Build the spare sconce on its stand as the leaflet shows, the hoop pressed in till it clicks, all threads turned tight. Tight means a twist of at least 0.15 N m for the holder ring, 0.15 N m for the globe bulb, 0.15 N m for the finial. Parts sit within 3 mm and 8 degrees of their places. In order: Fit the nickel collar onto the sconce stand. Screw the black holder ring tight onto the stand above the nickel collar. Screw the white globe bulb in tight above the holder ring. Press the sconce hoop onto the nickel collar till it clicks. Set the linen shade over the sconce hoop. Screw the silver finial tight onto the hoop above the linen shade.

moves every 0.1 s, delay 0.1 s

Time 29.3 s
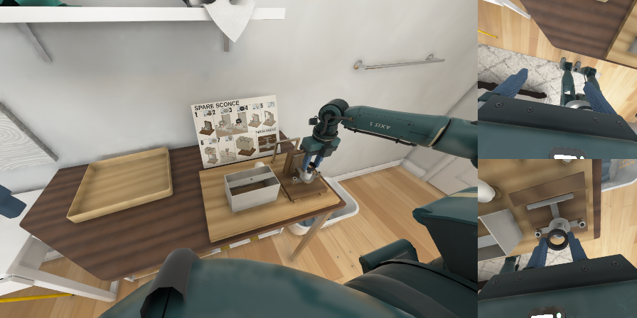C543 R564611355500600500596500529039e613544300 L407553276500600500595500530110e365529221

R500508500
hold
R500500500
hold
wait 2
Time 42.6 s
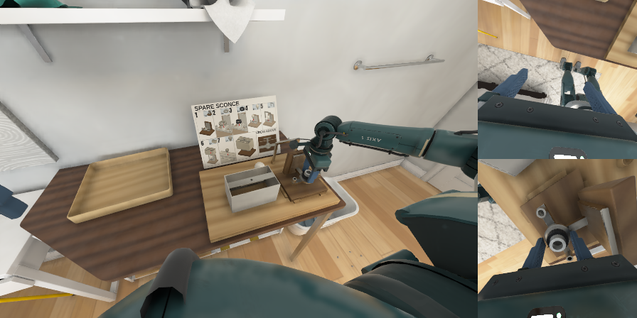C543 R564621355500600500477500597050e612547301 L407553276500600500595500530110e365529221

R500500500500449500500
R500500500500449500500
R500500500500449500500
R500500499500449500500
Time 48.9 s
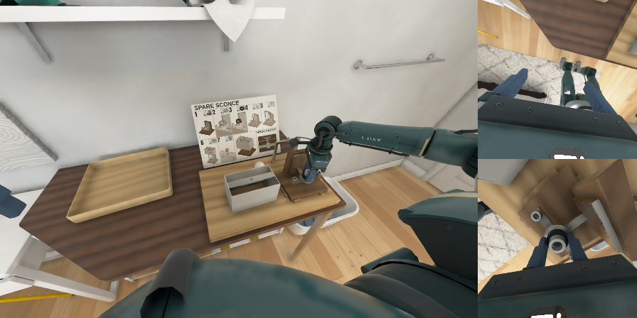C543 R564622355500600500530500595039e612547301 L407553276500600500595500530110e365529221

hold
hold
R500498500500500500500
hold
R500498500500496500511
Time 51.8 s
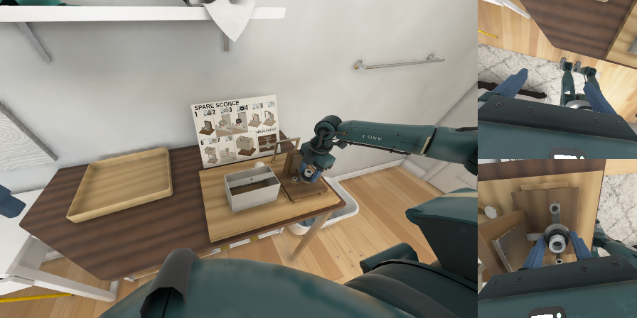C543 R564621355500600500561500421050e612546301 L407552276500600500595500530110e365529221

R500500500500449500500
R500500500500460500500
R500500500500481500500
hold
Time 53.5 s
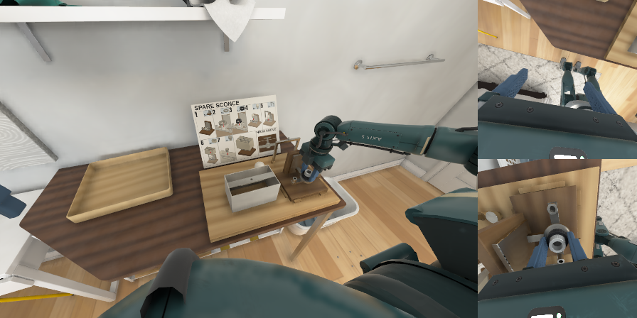C543 R564621355500600500519500402038e612546301 L407553276500600500595500530110e365529221

R500499500500553500500
R500499500500553501500
R500499500500552501500e501497499
R500499500500552500500
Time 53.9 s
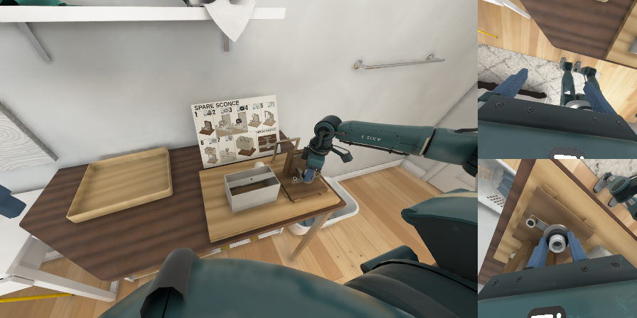C543 R564622355500600500443500418038e612546301 L407553276500600500595500530110e365529221

R500499500500553500500
R500499500500553500500
R500499500500553500500
R500499500500553500500
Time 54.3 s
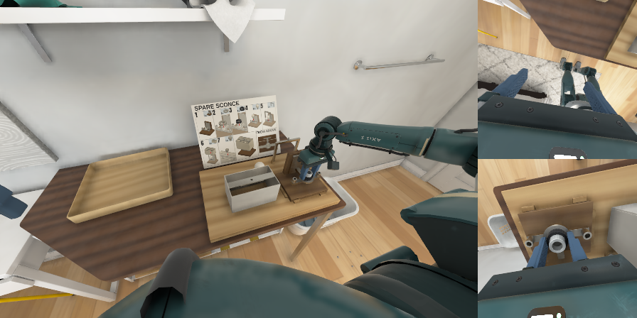C543 R564622355500600500402500483038e612547301 L407553276500600500595500530110e365529220

R500499500500553500500
R500499500500553500500e500497501
R500499500500554500500
R500499500500553500500
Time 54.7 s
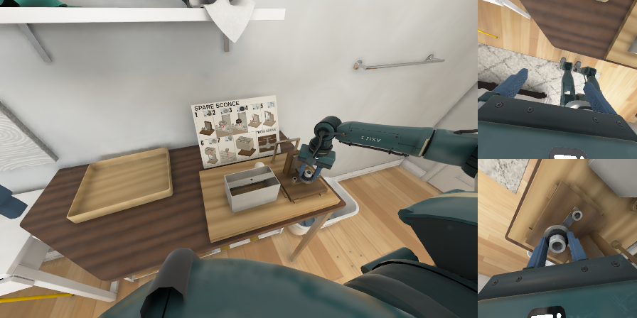C543 R564622355500600500419500559038e612546301 L407553276500600500595500530110e365529221

R500499500500552500500
R500499500500553500500
R500499500500550500500
R500499500500532500500
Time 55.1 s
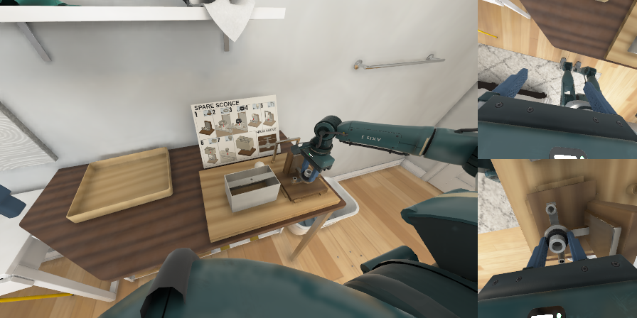C543 R564622355500600500484500599039e612547301 L407553276500600500595500530110e365529221

R500499500500512500490
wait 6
R500498500
hold
hold
R500498500500510500500
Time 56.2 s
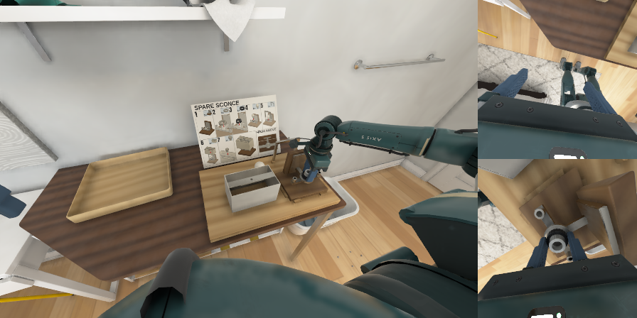C543 R564621355500600500502500600039e612547301 L407553275500600500595500530110e365529221

R500498500500517500500
R500498500500513500500
hold
R500499500500501500504
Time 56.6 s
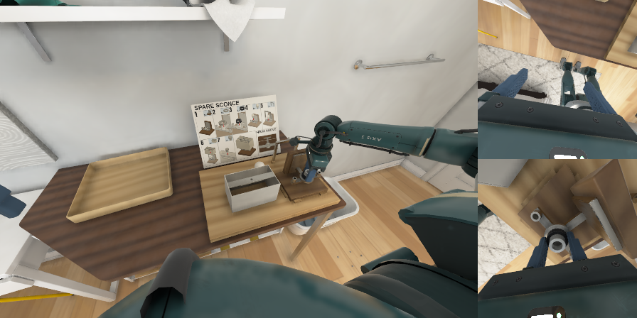C543 R564621355500600500518500598038e612547301 L407553276500600500595500530110e365529221

hold
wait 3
R500499500500509500500
R500499500500516500500
R499499500500513500500
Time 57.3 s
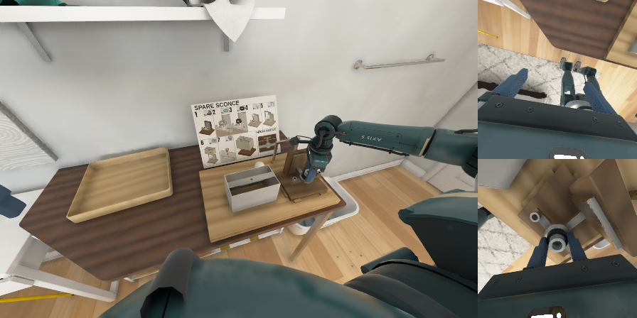C543 R564621355500600500526500597038e612547301 L407553276500600500595500530110e365529221

hold
hold
R500499500501502500526
hold
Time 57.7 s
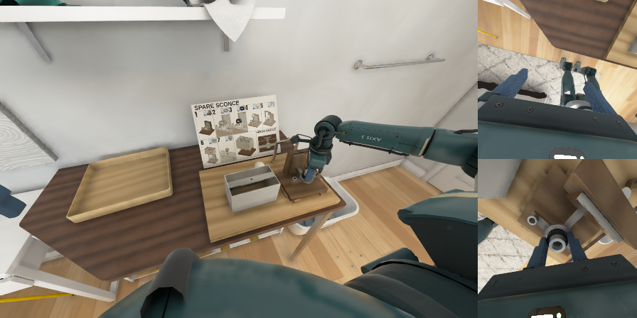C543 R564621355500600500532500595038e612547301 L407553276500600500595500530110e365529221

R501499500500501500500
R501500500
hold
hold
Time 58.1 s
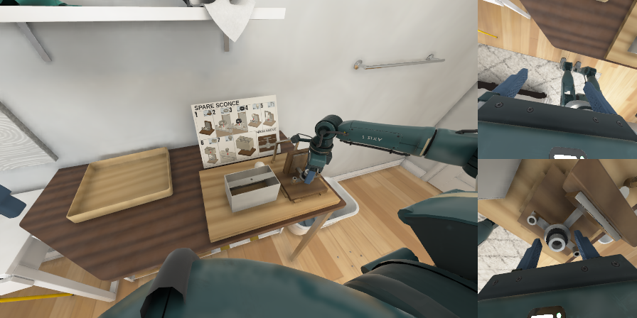C543 R564621355500600500533500594064e612547301 L407553276500600500595500530110e365529221

R500499500
R500490500
R499478500500499500500
R497469501500494500500e501490500
R493464502500488500500
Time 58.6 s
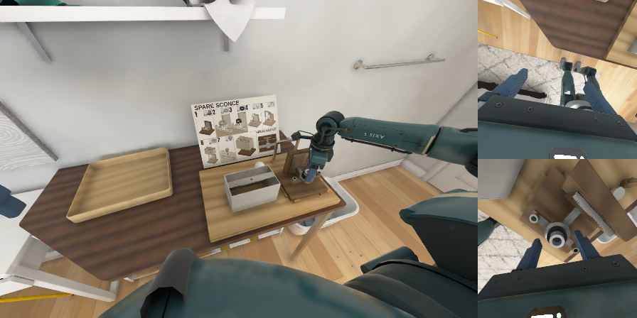C543 R564615356500600500532500595064e613545300 L407553276500600500595500530110e365529221

R486465505500477500500
R480471508499467500500
R477483510500461500500
R475495510500457500500
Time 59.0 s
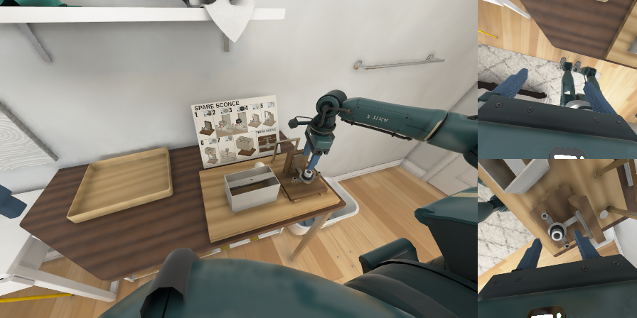C543 R557601358500600500493500600064e609543305 L407553276500600500595500530110e365529221

R474500511500456500500
R474500511500456500500
R475500510500457500500e482496517
R474501510501456500500e481496516
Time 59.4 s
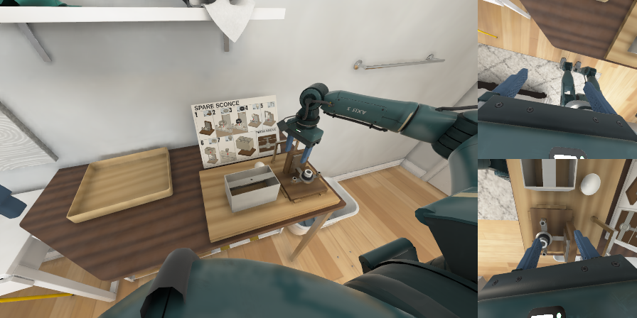C543 R546601363500600500433500574064e600543313 L407553276500600500595500530110e365529221

R474500511501456500500
R475502510500456500500
R475507511500456500500
R475513511500457500500
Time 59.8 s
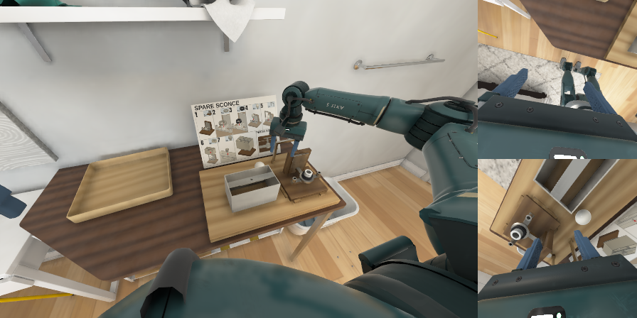C543 R535601367500600500402500517064e591543320 L407553276500600500595500530110e365529221

R475520510500458500500
R476526510501459501500
R479526508501464501500
R484521507501472500500
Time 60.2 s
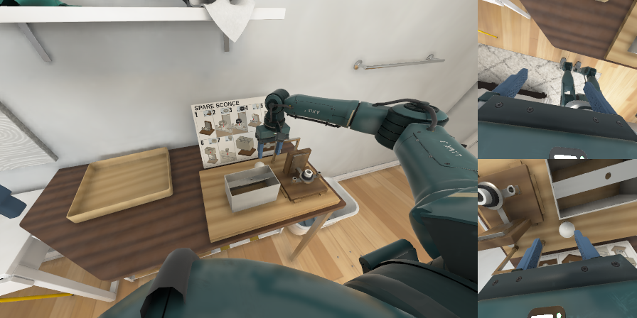C543 R524611372500600500410500456064e581548325 L407553276500600500595500530110e365529221

R489515505500480500500
R493510503500487500500
R496504501500494500500
hold
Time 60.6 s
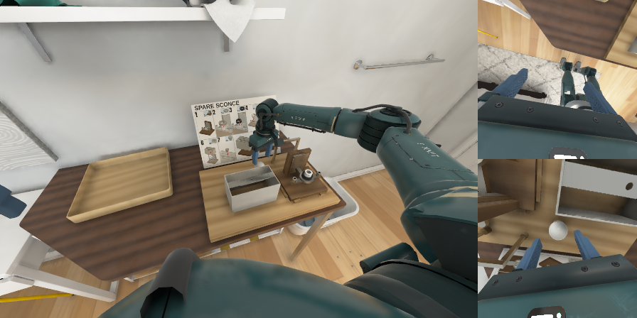C543 R520617374500600500425500434064e577550327 L407553276500600500595500530110e365529221

R500500500
hold
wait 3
R500510500
R500521500
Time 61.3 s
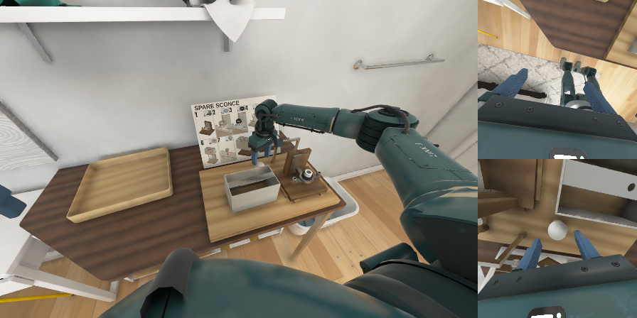C543 R520617374500600500425500434064e576551327 L407553276500600500595500530110e365529221

R500528500
R500528500
R500523499
R499516500
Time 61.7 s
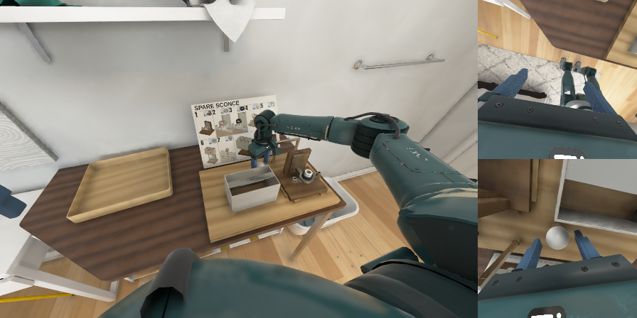C543 R520629373500600500425500434064e575556326 L407553276500600500595500530110e365529221

R500509500
hold
hold
R500500500
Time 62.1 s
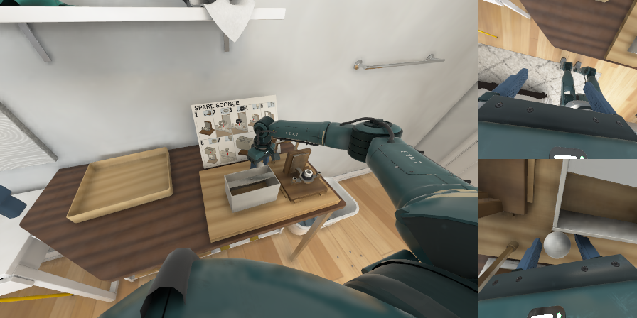C543 R519632373500600500425500434064e574557326 L407553276500600500595500530110e365529221

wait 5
R500501500
hold
hold
hold
R500500500500500500475
hold
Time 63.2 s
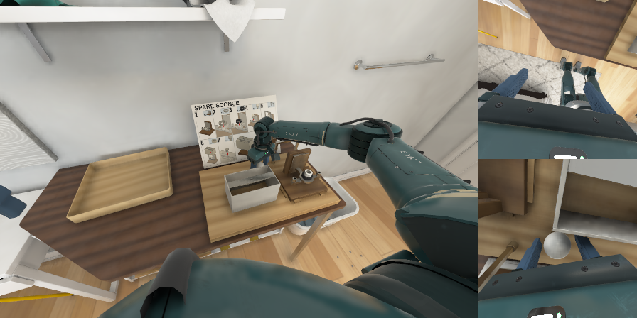C543 R519632373500600500425500434064e574557326 L407553276500600500595500530110e365529221

hold
hold
hold
hold
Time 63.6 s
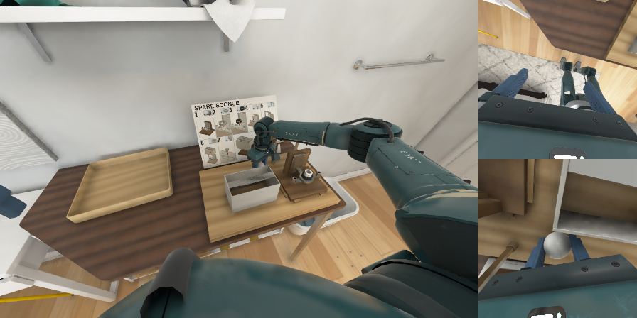C543 R519632373500600500425500434043e574557326 L407553276500600500595500530110e365529221

R500500500500500500495
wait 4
R500495500
R500490500
R500485500
R500480500500499500500
R502469499500495500500e507483500
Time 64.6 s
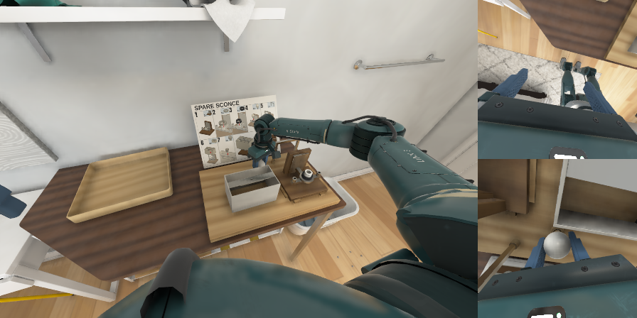C543 R520627373500600500425500433043e575554326 L407553276500600500595500530110e365529221

R506460497500489500500e511479499
R513456494500477500500e520479494
R520458492500466500500e524482491
R524467490499458500500e526485488
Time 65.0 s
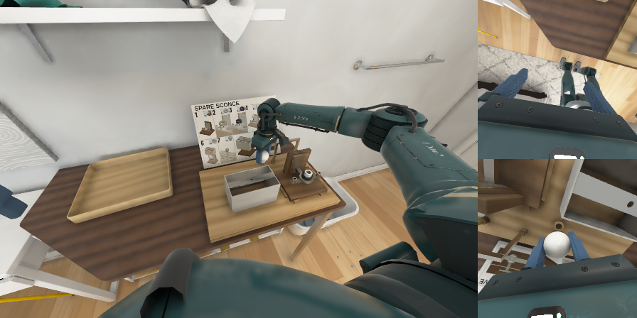C543 R524610372500600501445501417043e583545324 L407553276500600500595500530110e365529221

R527476489499454500500
R527482489499452500500
R527483489500452500500
R527483489500453500500
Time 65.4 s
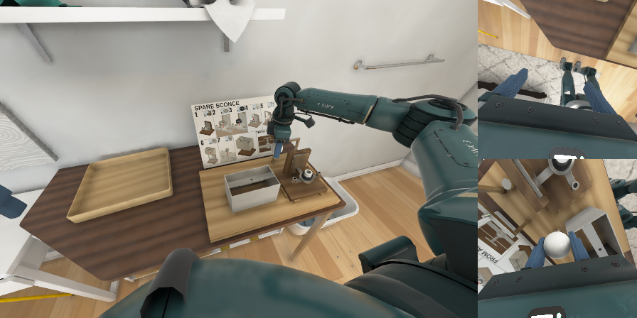C543 R535600367500600500511500401043e594542318 L407553276500600500595500530110e365529221

R527484489500452500500
R527492489500452500500
R527500489500452499500
R527506489500452499500
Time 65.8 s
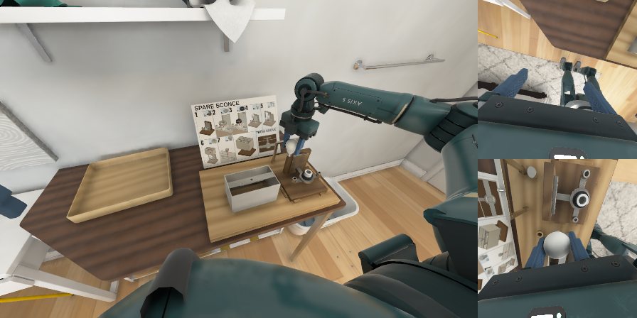C543 R547595362500600501573501432043e604541311 L407553276500600500595500530110e365529221

R526508489500453500500e519500482
R526509490500453500500e517500481
R525509490500455500500e515501483
R522512491500462499500e513501485
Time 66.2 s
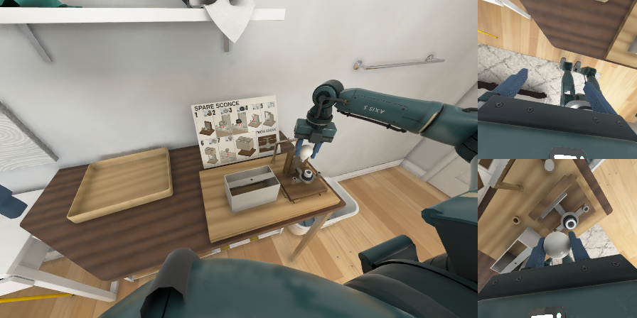C543 R558599358500600500600500496043e611542302 L407553276500600500595500530110e365529221

R516514494500471499500
R509515497500484500500
R503514499500495500500
R500508500
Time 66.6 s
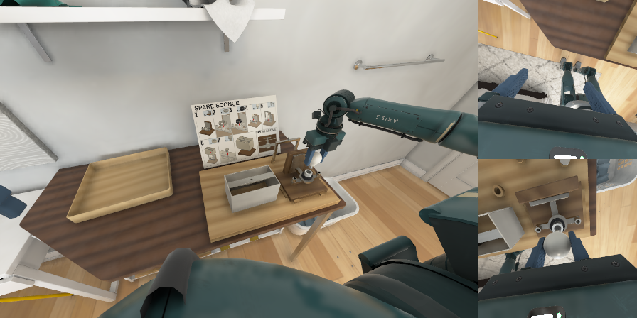C543 R564605355500600500595500531043e614543299 L407553276500600500595500530110e365529221

R499502500500500500500
hold
hold
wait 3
R500505501
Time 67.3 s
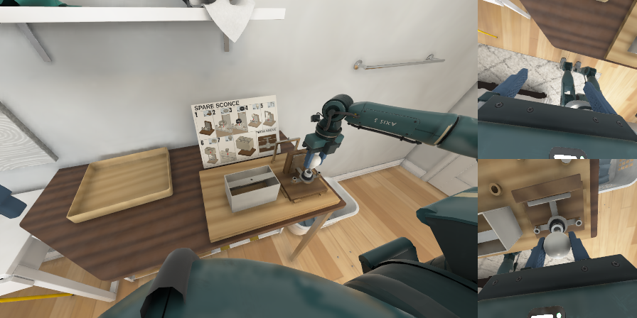C543 R564606355500600500595500532043e613543299 L407553276500600500595500530110e365529221

R500510501
R500511500
R500509500500503500500
R500506500500523500500
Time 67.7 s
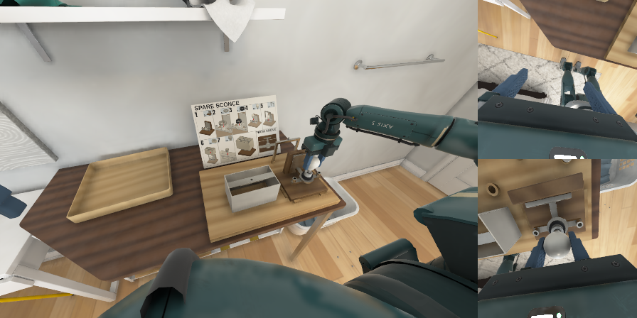C543 R564609355500600500595500531043e613544300 L407553276500600500595500530110e365529221

R500502501500544500500
R500502501500554500500
R500502500500556500500
R500502500500556500500
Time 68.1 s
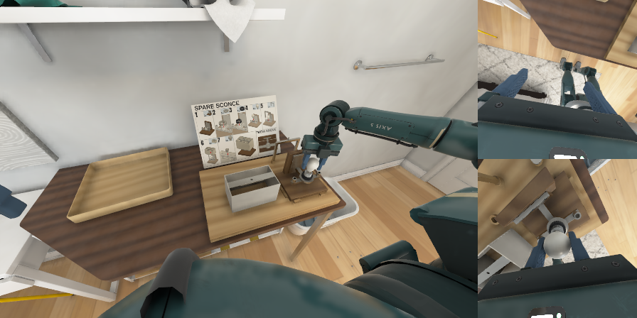C543 R564610356500600500595500469043e613544300 L407553276500600500595500530110e365529221

R500502501500557500500
R500502501500557500500e501497500
R501502500500557500500
R501502500500556500500
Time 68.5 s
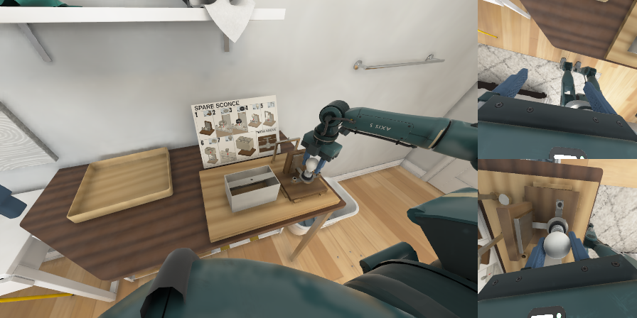C543 R564610356500600500540500408043e613544300 L407553276500600500595500530110e365529221

R501502500500556500500
R501501500500556500500
R501501500500556500500
R501501500500557500500
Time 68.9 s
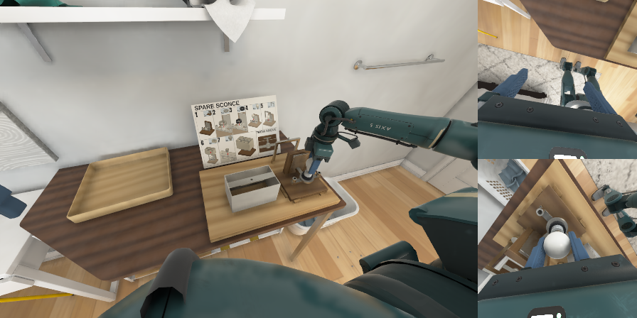C543 R564610356500600500458500409043e613544300 L407553276500600500595500530110e365529221

R501501500500556500500
R501501500500556500500e500497501
R500501500500555500500
R500501500500555500500
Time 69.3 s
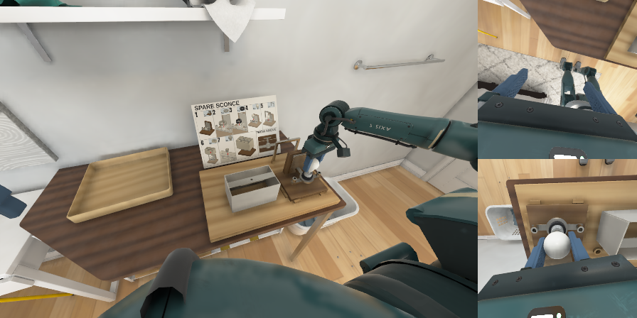C543 R564610356500600500404500471043e613544300 L407553276500600500595500530110e365529221

R500501500500556500500
R500501500500556500500
R500501500500555500500
R500501500500556500500
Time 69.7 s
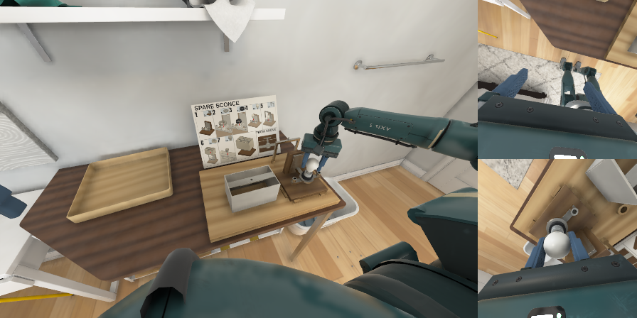C543 R564610356500600500414500551043e613545300 L407553276500600500595500530110e365529221

R500500500500556500500
R500500500500555500500e501496500
R500500500500555500500
R500500500500555500500
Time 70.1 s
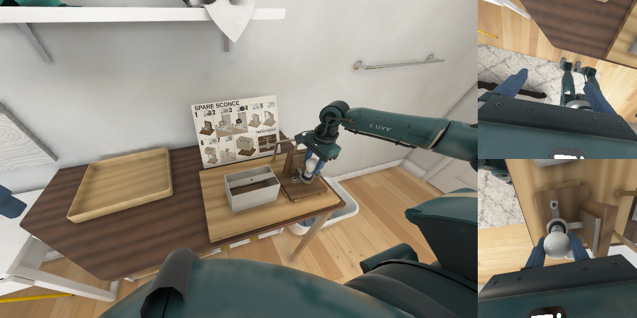C543 R564610356500600500481500598043e613544300 L407553276500600500595500530110e365529221

R500500500500552500500
R500500500500532500500
R500500500500512500500
hold
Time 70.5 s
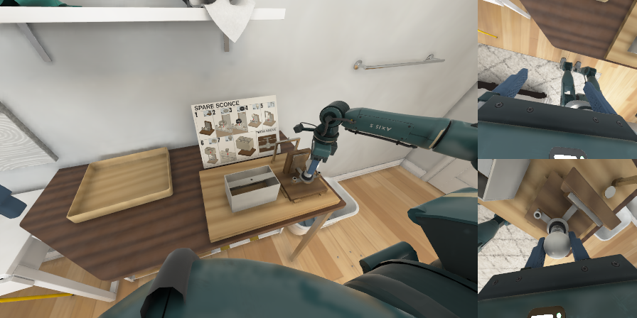C543 R564610355500600500539500592043e613544300 L407553276500600500595500530110e365529221

hold
R500501501500492500513
R500502501500482500500
R500502500500466500500
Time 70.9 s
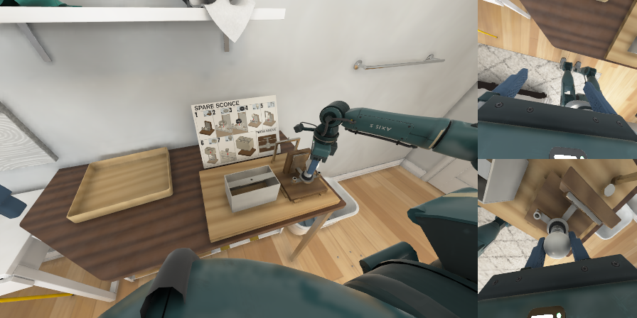C543 R564611356500600500532500595051e613545300 L407553276500600500595500530110e365529221

R499501500501452500500
R500500500501446500500
R500499500500445500500
R500500500500445500500
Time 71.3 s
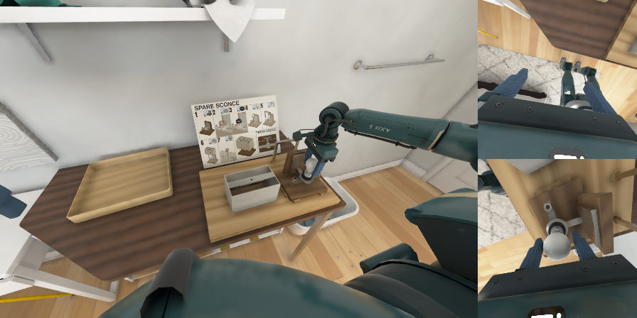C543 R564611356500600500463500593056e613545300 L407553276500600500595500530110e365529221

R500500500500445500500e500497501
R500500500500445500500
R500500500500445500500
R500500500500445500500
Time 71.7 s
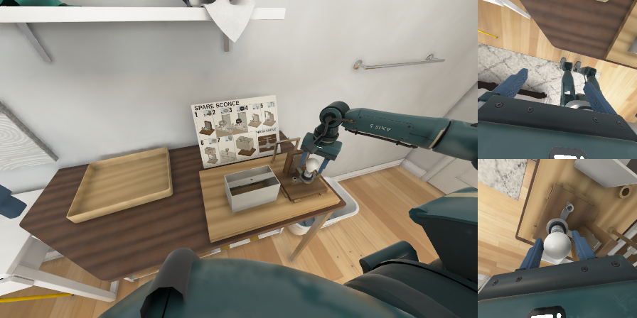C543 R564611356500600500406500535056e613544300 L407553276500600500595500530110e365529221

R500500500500445500500
R500500500500445500500
R500500500501445500500
R500500500501445500500e500496501
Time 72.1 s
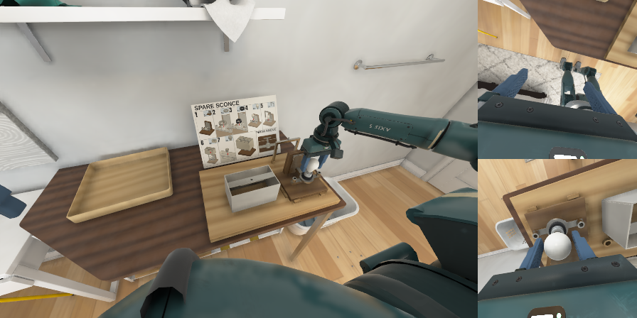C543 R564611356500600500411500455056e613545300 L407553276500600500595500530110e365529221

R500500500500445500500
R500500500500445500500
R500501499500445500500
R500500500500445500500
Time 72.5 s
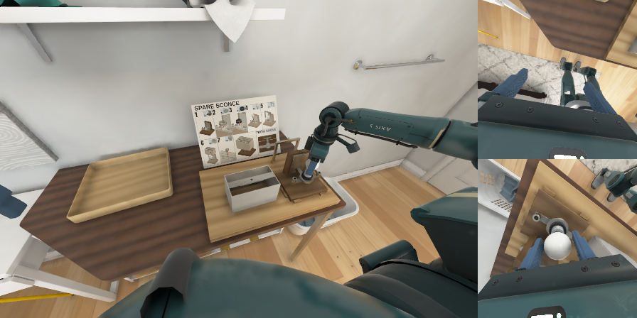C543 R564611355500600500473500404056e613544300 L407553276500600500595500530110e365529221

R500499500500445500500
R500500500500445500500
R500500500500445500500
R500500500500445500500
